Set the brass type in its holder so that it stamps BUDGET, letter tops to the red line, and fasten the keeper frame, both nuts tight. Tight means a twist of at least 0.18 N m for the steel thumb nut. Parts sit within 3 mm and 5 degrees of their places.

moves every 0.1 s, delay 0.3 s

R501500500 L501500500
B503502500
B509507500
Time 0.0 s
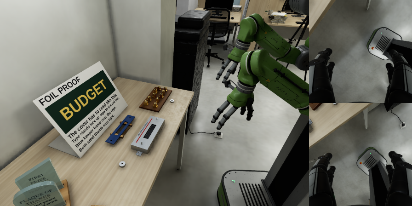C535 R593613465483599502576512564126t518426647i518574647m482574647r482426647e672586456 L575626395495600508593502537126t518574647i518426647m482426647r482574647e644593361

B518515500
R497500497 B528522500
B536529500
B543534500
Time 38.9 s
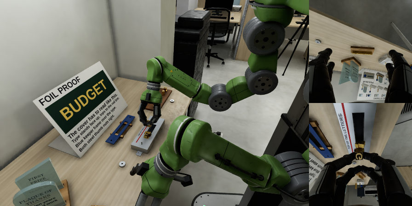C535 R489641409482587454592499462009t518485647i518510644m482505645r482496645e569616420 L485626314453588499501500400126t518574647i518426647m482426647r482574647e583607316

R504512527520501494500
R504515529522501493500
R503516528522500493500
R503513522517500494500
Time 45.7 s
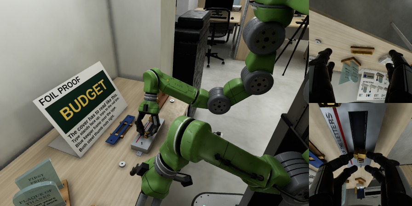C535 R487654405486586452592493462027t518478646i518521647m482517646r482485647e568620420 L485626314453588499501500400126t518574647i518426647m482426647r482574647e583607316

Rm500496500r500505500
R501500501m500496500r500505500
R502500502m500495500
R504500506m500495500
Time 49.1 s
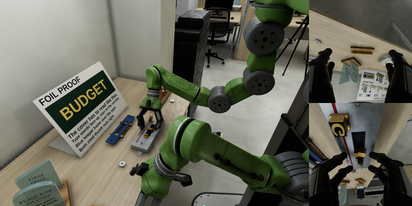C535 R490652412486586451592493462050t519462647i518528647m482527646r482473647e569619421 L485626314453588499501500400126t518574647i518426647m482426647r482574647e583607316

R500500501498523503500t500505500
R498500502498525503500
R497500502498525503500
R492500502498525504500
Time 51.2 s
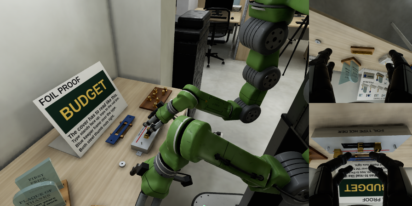C535 R492647415438574526461500408039t519472647i518528647m482527646r482473647e599631417 L485626314453588499501500400126t518574647i518426647m482426647r482574647e583607316

R500507500t500506500i500495500r500505500
R499509501i500496500m500496500r500505500
R499510501t500507498i500490498m500491498r500509498
R500509501t500501500i500498500m500499500r500502500
R501507500t500499500m500500501
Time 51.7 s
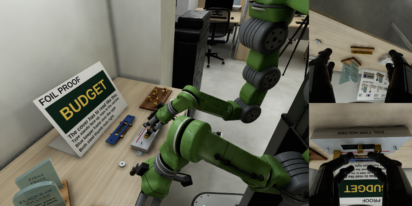C535 R492649415438574526462500408029t519478647i518523647m482523646r482476647e600631417 L485626314453588499501500400126t518574647i518426647m482426647r482574647e583607316

R501505500m500502501
hold
hold
hold
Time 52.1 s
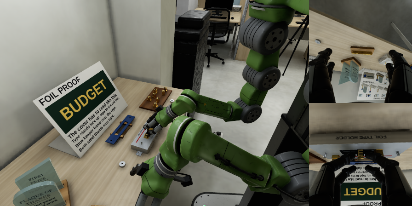C535 R491653415438574526462500408020t519482646i518518646m482519646r482482646e601631417 L485626314453588499501500400126t518574647i518426647m482426647r482574647e583607316

hold
Rt500503500i500497500m500497500r500503500
Rt500505500i500495500m500495500r500505500
Rt500505500i500495500m500495500
Rt500505500i500495500m500495500r500505500
Rt500505500i500495500m500495500r500505500
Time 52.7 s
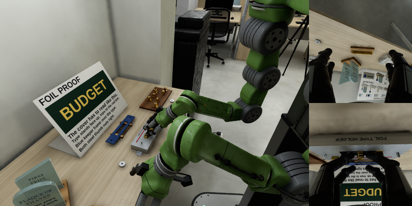C535 R491654415438574526462500408023t519480647i518520647m482520647r482480647e601631417 L485626314453588499501500400126t518574647i518426647m482426647r482574647e583607316

Rt500505500i500498500m500495500r500505500
Rt500500499i500500499m500495500r500505500
Rt500499499i500500499m500495500r500505500
Rm500495500r500505500
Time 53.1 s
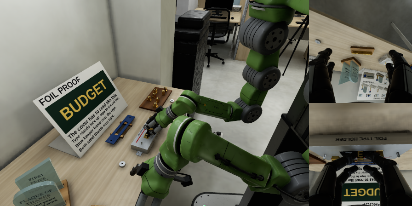C535 R491654415438574526462500408013t519486647i518515647m482514647r482486647e601631417 L485626314453588499501500400126t518574647i518426647m482426647r482574647e583607316

Rm500495500r500505500
Rt500511496i500484494m500486493r500514493
Rt500521489i500470484m500473482r500527482
Rt500528484i500461475m500464472r500536472
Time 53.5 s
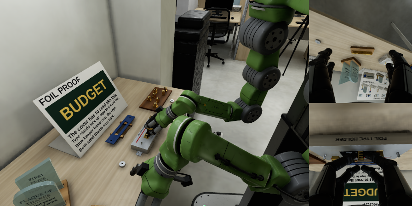C535 R491654415438574526462500408014t519485647i518516647m482508647r482492647e601631417 L485626314453588499501500400126t518574647i518426647m482426647r482574647e583607316

Ri500463476m500465474r500535474
Ri500462476
R501495500
R502491500
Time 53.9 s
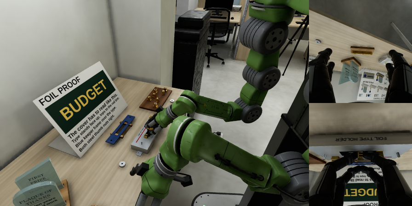C535 R491654415438574526462500408009t519488645i518513646m482505645r482495645e601631417 L485626314453588499501500400126t518574647i518426647m482426647r482574647e583607316

R502488500
R501487500500500499500
R498489501497500492500
R495492502494500484500
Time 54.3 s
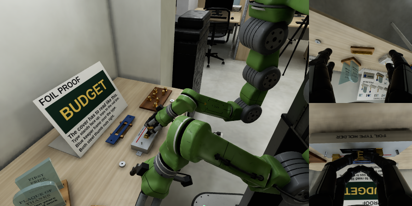C535 R491652415438574526462500408009t519488645i518513646m482505645r482495645e600631417 L485626314453588499501500400126t518574647i518426647m482426647r482574647e583607316

R491496504491500477500
R489498505489500471500
R487500505487500468500
R486501505486501468500
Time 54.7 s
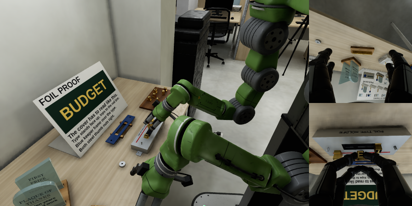C535 R490648416450584521462501408008t519488645i518513646m482505645r482495645e592631415 L485626314453588499501500400126t518574647i518426647m482426647r482574647e583607316

R487501505488501473500
R490501504491500479500
R493502504492500482500
R494503503492500482500
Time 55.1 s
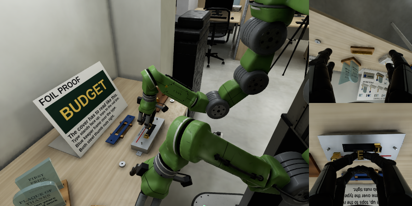C535 R486649417492600504462500408008t519488645i518513646m482505645r482495645e564622414 L485626314453588499501500400126t518574647i518426647m482426647r482574647e583607316

R492505504491500479500
R491507504491500478500
R492507504492500481500
R495505503494500487500e467476508
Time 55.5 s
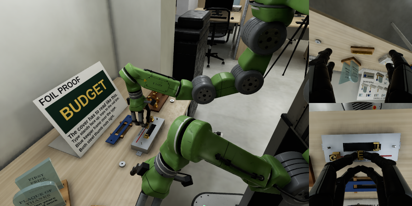C535 R483651418520598492462500408008t519488645i518513646m482505645r482495645e548604418 L485626314453588499501500400126t518574647i518426647m482426647r482574647e583607316

R499501502497500494500e483486504
hold
hold
hold
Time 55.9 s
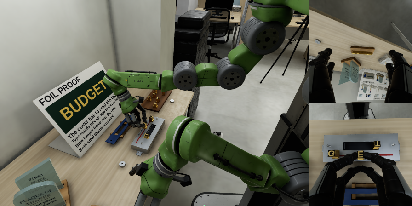C535 R480653420543588482462500408008t519488645i518513646m482505645r482495645e530590422 L485626314453588499501500400126t518574647i518426647m482426647r482574647e583607316

R501502499502500502500
R501506499503501504500
R501506499e506505498 Le499501500
R502504500501500501500
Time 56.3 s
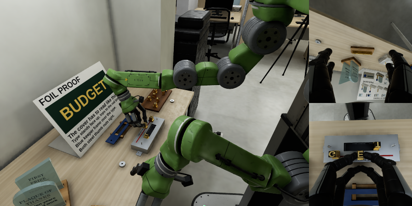C535 R480653420544588482462500408008t519488645i518513646m482505645r482495645e529589422 L485626314453588499501500400126t518574647i518426647m482426647r482574647e583607316

hold
hold
hold
Rt500520490i500470483m500473482r500527482
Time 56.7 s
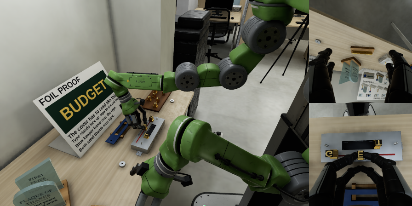C535 R480655420541590484461501408008t519488645i518513646m482505645r482495645e531591421 L485626314453588499501500400126t518574647i518426647m482426647r482574647e583607316

Rt500507497i500489496m500490495r500510495
Rt500499500i500500501m500501500r500499500
Rt500499500i500501500
Rt500499500i500502500m500501500r500499500
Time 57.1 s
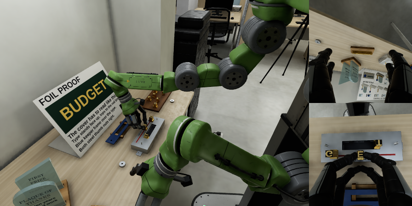C535 R480655420541590484461501408009t519488645i518513646m482505645r482495645e531591421 L485626314453588499501500400126t518574647i518426647m482426647r482574647e583607316

R501500500t500499499i500502499m500501499r500499499
Rt500494500i500505500m500507500r500493500
Rt500492500i500506500m500512500r500488500
Rt500494501i500504500m500511501r500489501
Rt500499501i500501500
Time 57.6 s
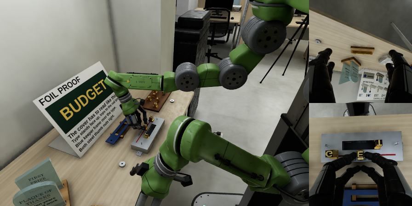C535 R480656420541590484461501408014t519485646i518516646m482508646r482493646e531591421 L485626314453588499501500400126t518574647i518426647m482426647r482574647e583607316

hold
hold
R501498500m500501500r500499500
R501495500
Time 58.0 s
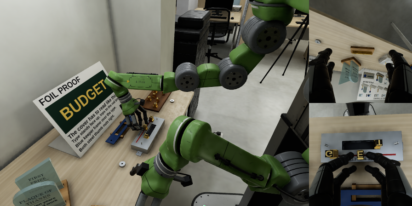C535 R480656420541590484461501408026t519478646i518521646m482518646r482482646e531591421 L485626314453588499501500400126t518574647i518426647m482426647r482574647e583607316

R501491500
R501486500
R501484499500498501500
R501488498501492505500
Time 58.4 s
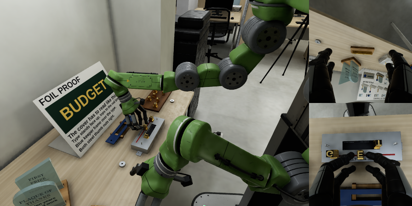C535 R480655420541590484461501408025t519479647i518520646m482520646r482480646e531591421 L485626314453588499501500400126t518574647i518426647m482426647r482574647e583607316

R501494496503484509500
R502496494503474515500
R503495493502467520500
R504495493500464521500
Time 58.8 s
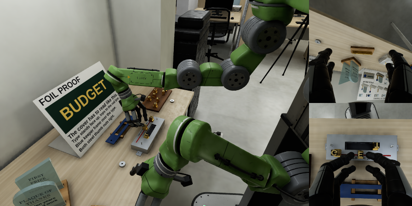C535 R480650419537592488469500405025t519479647i518520646m482520646r482480646e533588420 L485626314453588499501500400126t518574647i518426647m482426647r482574647e583607316

R505495494498464521500
R505496495494465521500
R506497496491465520500
R506497498489465518500
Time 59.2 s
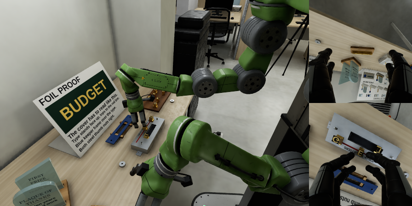C535 R480648417512599502516500401025t519479647i518520646m482520646r482480646e547595415 L485626314453588499501500400126t518574647i518426647m482426647r482574647e583607316

R506496499487464517500
R506496500484464515500
R506497500483466513500
R505498501486474509500
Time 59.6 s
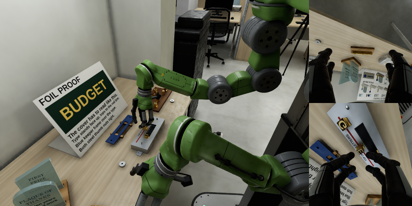C535 R481646415485598487564499423025t519479647i518520646m482520646r482480646e564604416 L485626314453588499501500400126t518574647i518426647m482426647r482574647e583607316

R503499501491483505500
R502499501496492502500
hold
hold
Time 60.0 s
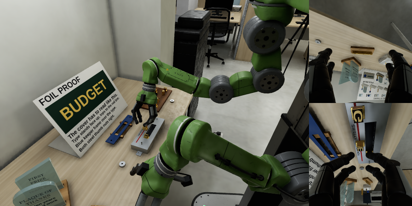C535 R483645414481589459590500457025t519479647i518520646m482520646r482480646e568606420 L485626314453588499501500400126t518574647i518426647m482426647r482574647e583607316

hold
R501504499
R502509500
R502513500
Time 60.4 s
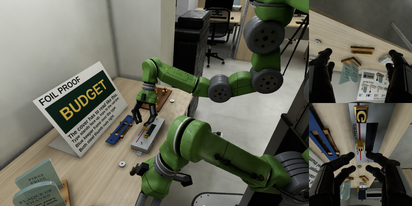C535 R483645414482588456592500461025t519479647i518520646m482520646r482480646e567606421 L485626314453588499501500400126t518574647i518426647m482426647r482574647e583607316

R501514500
R501510500e501508500
hold
hold
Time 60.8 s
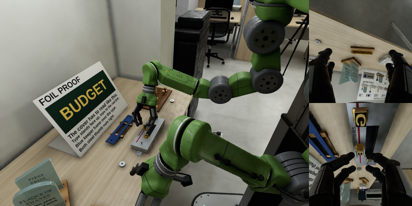C535 R484648414482588457592500461025t519479647i518520646m482520646r482480646e568607421 L485626314453588499501500400126t518574647i518426647m482426647r482574647e583607316

hold
Rt500503500i500498500m500498500r500502500
Rt500505500i500496500m500496500r500504500
Rt500505500
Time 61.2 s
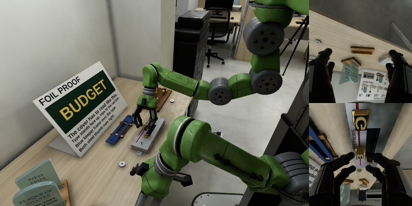C535 R484651414482588457592500461025t519479647i518520646m482520646r482480646e568609421 L485626314453588499501500400126t518574647i518426647m482426647r482574647e583607316

Rt500505500i500496500m500496500r500504500
Rt500505500i500496500m500496500r500504500
Rt500505500i500496501m500496501r500504501
Rt500500499i500501500m500496500r500504500
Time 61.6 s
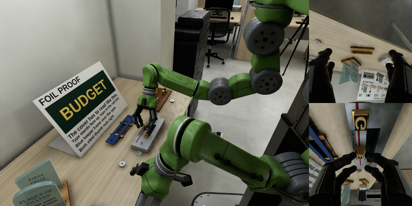C535 R484651414482588457592500461016t519484647i518517646m482517646r482483646e568609421 L485626314453588499501500400126t518574647i518426647m482426647r482574647e583607316

Rt500499499m500495500r500505500
Rm500495500r500505500
Rm500495500r500505500
Rm500495500r500505500
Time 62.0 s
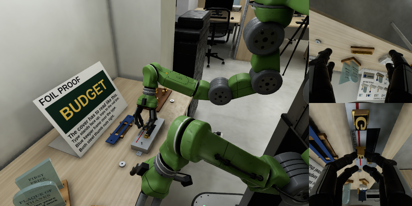C535 R484651414482588457592500461014t519486647i518516647m482512647r482488647e568609421 L485626314453588499501500400126t518574647i518426647m482426647r482574647e583607316

Rt500505499i500493498m500493497r500507497
Rt500516493i500477490m500479488r500521488
Rt500501499i500497499m500496498r500504498
R501498499t500511495i500483493m500482491r500518491
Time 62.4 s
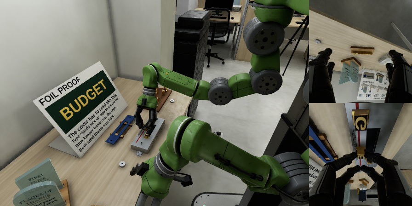C535 R484651414482588457592500461015t519486646i518517646m482507647r482493647e568609421 L485626314453588499501500400126t518574647i518426647m482426647r482574647e583607316

R501494499t500521489i500470483m500469480r500531480
R501490500t500527485i500463477m500462473r500538473
R501487500r500537473
R501486498
